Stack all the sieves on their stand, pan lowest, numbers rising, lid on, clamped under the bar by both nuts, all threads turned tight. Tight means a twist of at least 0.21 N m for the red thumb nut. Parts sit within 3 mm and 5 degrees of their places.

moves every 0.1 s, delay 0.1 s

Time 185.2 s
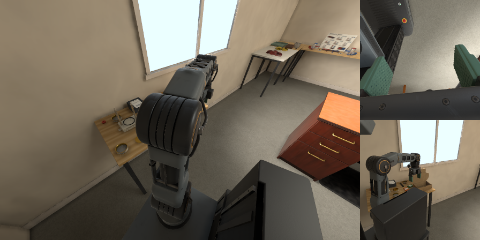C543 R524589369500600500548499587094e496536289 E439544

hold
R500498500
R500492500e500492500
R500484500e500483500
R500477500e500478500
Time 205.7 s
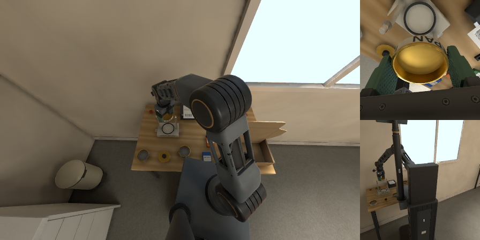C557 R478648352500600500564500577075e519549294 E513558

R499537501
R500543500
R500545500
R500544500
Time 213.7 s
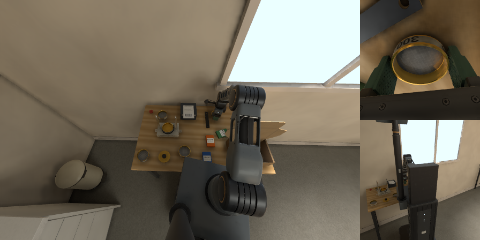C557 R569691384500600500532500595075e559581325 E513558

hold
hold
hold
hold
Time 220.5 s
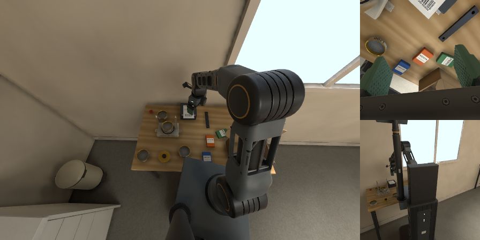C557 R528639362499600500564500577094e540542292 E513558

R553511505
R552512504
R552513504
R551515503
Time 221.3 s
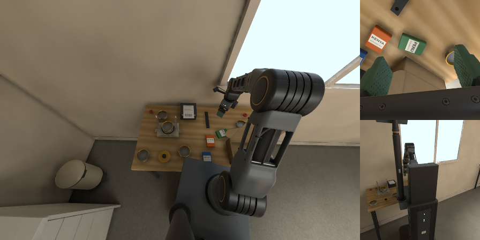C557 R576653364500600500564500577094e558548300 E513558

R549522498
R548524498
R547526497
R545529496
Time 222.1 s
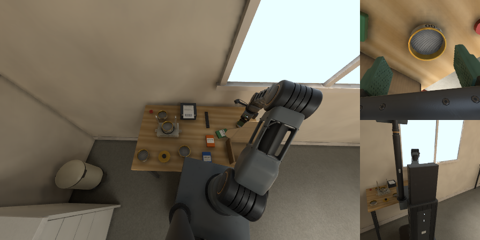C557 R610677361500600500564500577094e580567310 E513558

R508524499
R502513500
hold
hold
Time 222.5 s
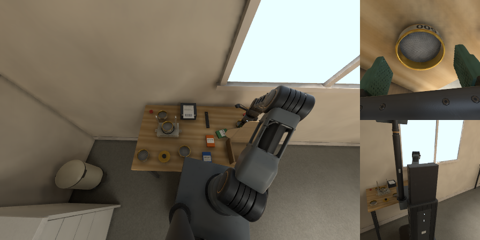C557 R613684361500600500564500577094e583572312 E513558

hold
hold
R499507501
R499514502500500500492
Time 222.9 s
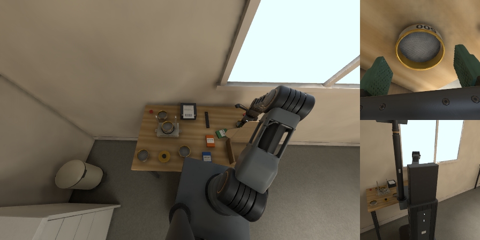C557 R613685361500600500564500577094e583572312 E513558

R499517501
R499515500
R500509500
hold
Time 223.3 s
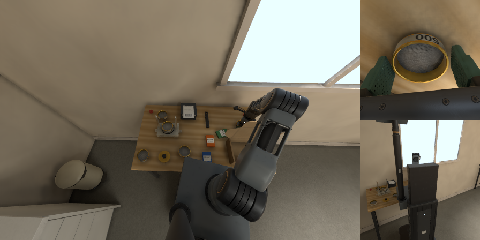C557 R612691362500600500564500577086e584577314 E513558

R500500500
hold
hold
hold
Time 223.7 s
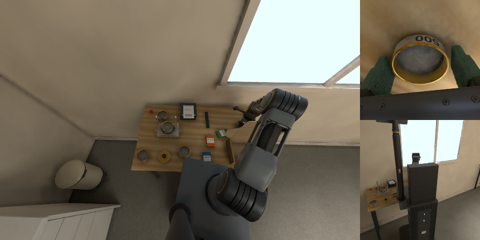C557 R612691362500600500564500577086e584577314 E513558

R500500500500500500480
hold
hold
hold
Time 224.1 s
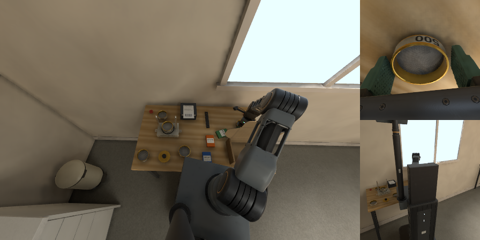C557 R612691362500600500564500577083e584577314 E513558

hold
hold
hold
hold
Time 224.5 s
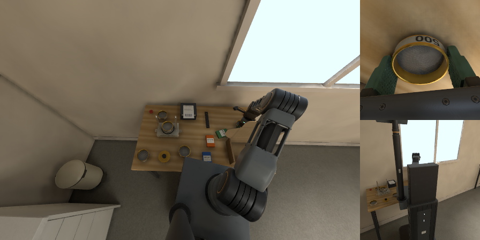C557 R612691362500600500564500577075e584577314 E513558

hold
hold
R499489500
R496476500
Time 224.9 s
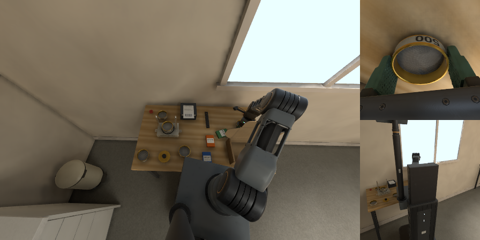C557 R612688362500600500564500577075e583575314 E513558

R488465502
R478460503
R468459504
R461462504
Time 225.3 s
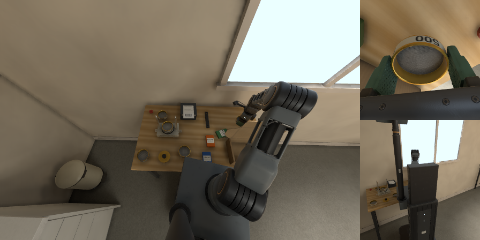C557 R603673363500600500564500577075e576563309 E513558

R458466504
R456470503
R454472503
R452473502
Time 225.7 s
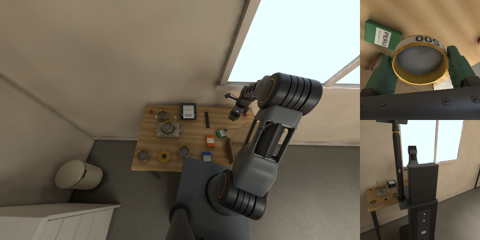C557 R584659364500600500564500577075e564553304 E513558

R451475502
R451477501
R450478500
R450480499
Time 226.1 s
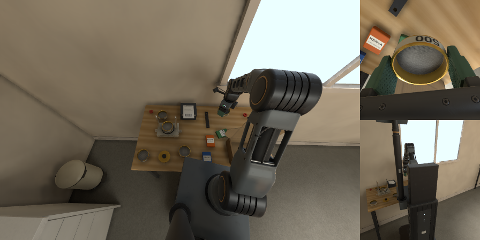C557 R560648365500600500564500577075e553546299 E513558

R449481498500500500500
R449482497
R449483496
R448484495
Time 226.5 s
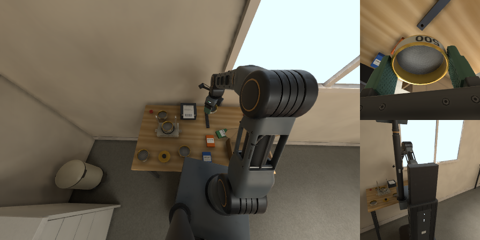C557 R540641363501600500564499577075e544542293 E513558

R448486495
R448487494
R448489492
R447491491
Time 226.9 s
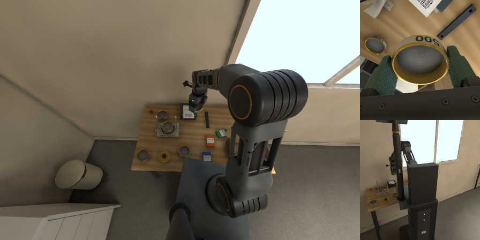C557 R517635360500600500564500577075e537541290 E513558

R447494490
R447497489
R448502489
R449507488
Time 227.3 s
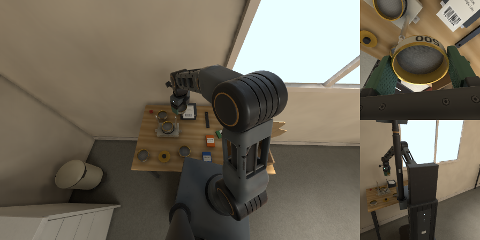C557 R494634356500600500564500577075e528543290 E513558

R455519488
R464532490
R479544495
R493551499
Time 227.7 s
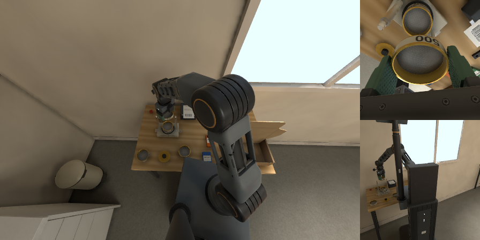C557 R478647351500600500564500577075e519549294 E513558

R500552500
R501549500
R501539500
R501526500
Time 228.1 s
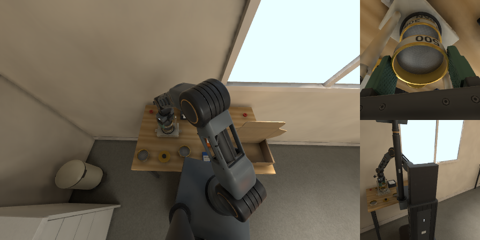C557 R478667351500600500564500577075e513558302 E513558

R501512500
R501504500
hold
hold
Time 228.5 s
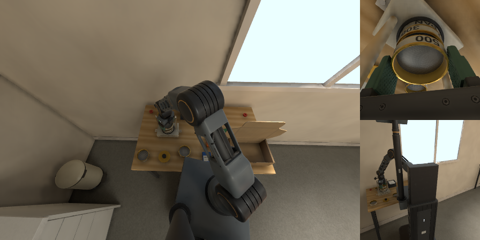C557 R478671351500600500564500577075e512560303 E513558

hold
R500501500
R500503500
R500504500
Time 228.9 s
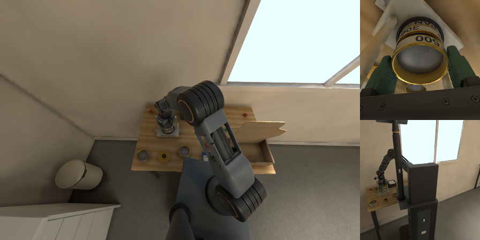C557 R478671351500600500564500577075e512560303 E513558

R500504500
R500504500
R500504500
hold
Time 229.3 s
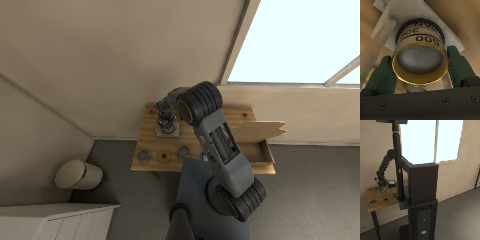C557 R478673351500600500564500577075e512561304 E513558

hold
R500500500500500500513
hold
hold
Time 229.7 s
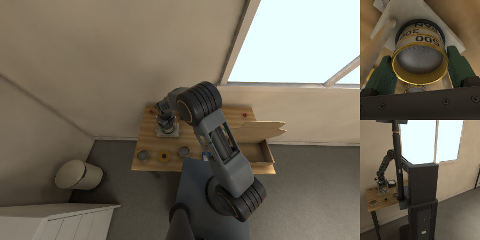C557 R478673351500600500564500577075e512561304 E513558

hold
hold
hold
hold
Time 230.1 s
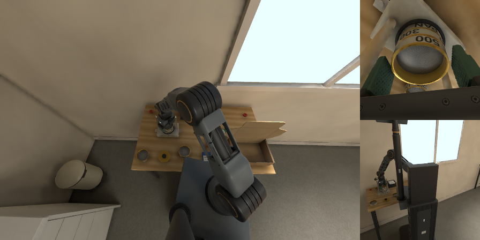C557 R478674351500600500564500577088e512561304 E513558

hold
R500489500
R500476500
R501463500
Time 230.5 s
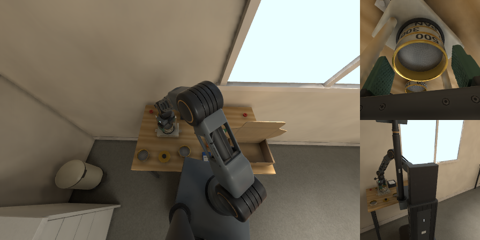C557 R478668351500600500564500577088e513558302 E513558

R501454500
R501449502
R502451507500499499506
R505465524500498500500
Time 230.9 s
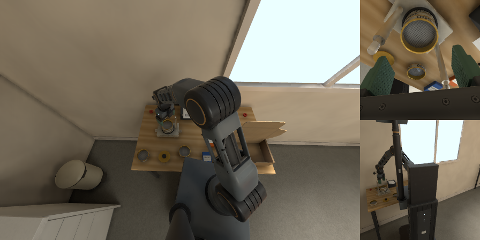C557 R479647353500600500563500577088e518550295 E513558

R506484540499497500500
R500507546499495500500
R492524544500494500500
R485535536501494500500
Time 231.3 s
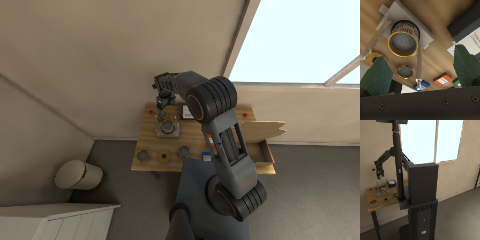C557 R478648371500600499558501581094e517559306 E513558

R481541529501493500500
R478545523501493500500
R479547518500494500500
R483548512500495500500
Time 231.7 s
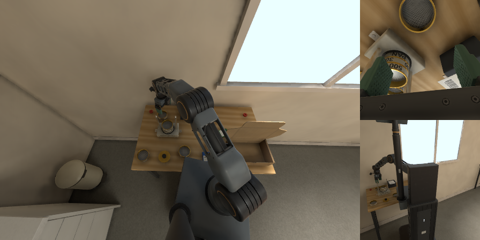C557 R469669382501600499549501587094e510580316 E513558

R487547508501496501500
R491539504
R496528501
R498514500
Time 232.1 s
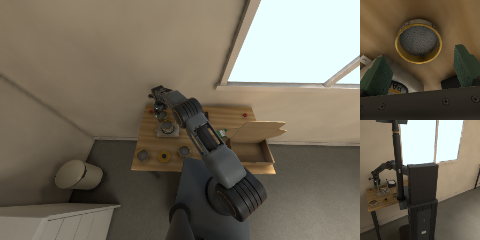C557 R466683384500600500547500588094e506594319 E513558

hold
hold
hold
R499508500
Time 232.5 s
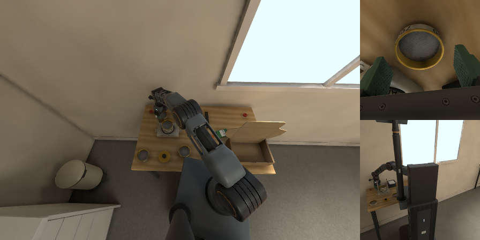C557 R466684384500600500547500588094e506595319 E513558

R498515500500500500492
R498518500
R499515500
R500509500
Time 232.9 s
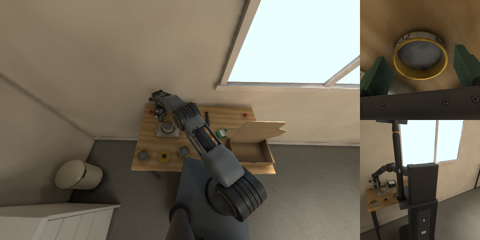C557 R465690384500600500547500588087e505601320 E513558

hold
hold
hold
hold
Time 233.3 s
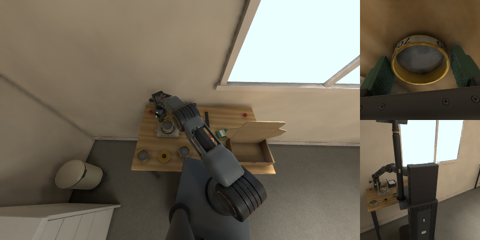C557 R465691384500600500547500588086e505602320 E513558

hold
R500500500500500500480
hold
hold
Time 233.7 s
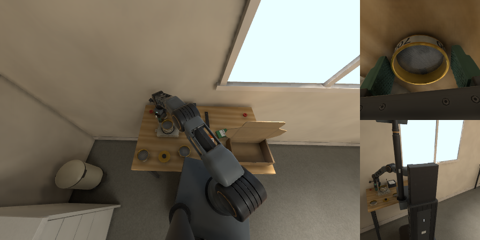C557 R465691384500600500547500588086e505602320 E513558

hold
hold
hold
hold
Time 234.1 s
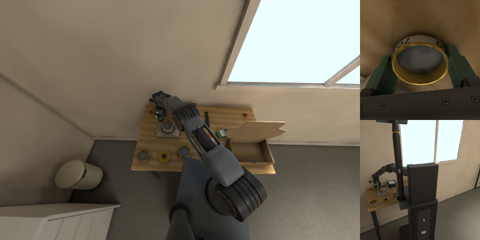C557 R465691384500600500547500588075e505602320 E513558

hold
hold
hold
R501489500
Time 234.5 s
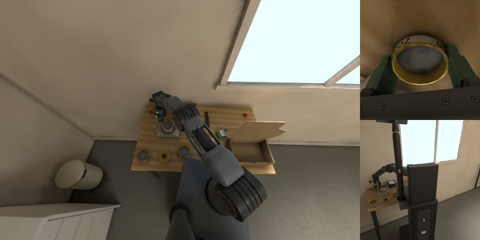C557 R465691384500600500547500588075e505602320 E513558

R501476500
R505462497500501500500
R509454494500503499500
R514449491500504500500
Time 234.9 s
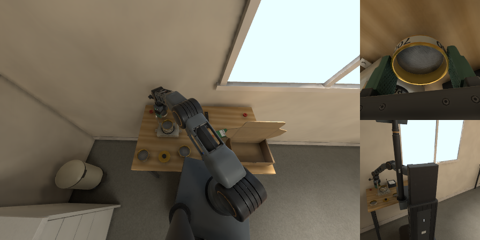C557 R467676383500600501549499587075e507588318 E513558

R518450487499505500500
R520452483499506500500
R521454478499506499500
R519457472499506499500
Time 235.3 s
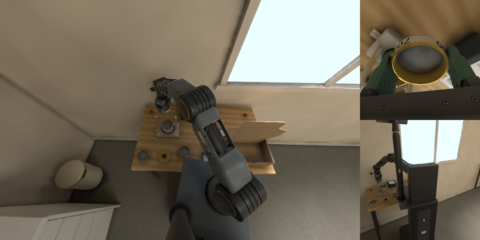C557 R475655375500600500556500583075e514567310 E513558

R516461467500506500500
R509468460500506500500
R502480455499505500500
R497506461499504499500
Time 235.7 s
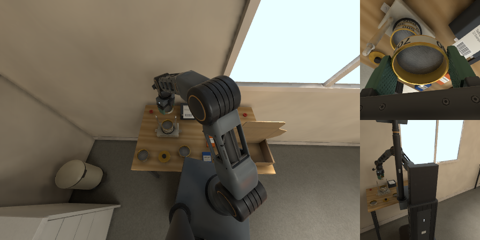C557 R479642359500600500562500578075e520550296 E513558

R495531473
R496545487
R499547496
R500538499
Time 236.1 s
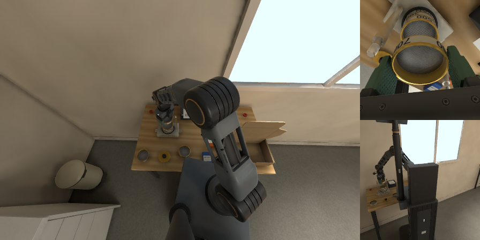C557 R478659352501600500564500577075e515554298 E513558

R500526500
R500513500
hold
hold
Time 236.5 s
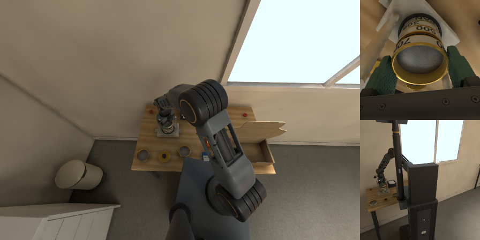C557 R478666351500600500564500577075e513557301 E513558

hold
hold
hold
R500501499
